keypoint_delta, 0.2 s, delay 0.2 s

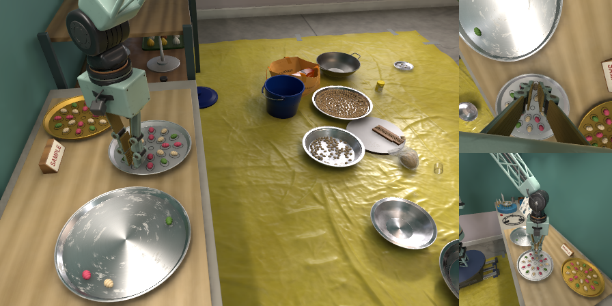R -246 608 644, 1 100 0, -93 1 38, 13. Camera 658, 0 68 73, 100 0 0

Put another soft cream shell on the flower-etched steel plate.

R501508500506501497491500503
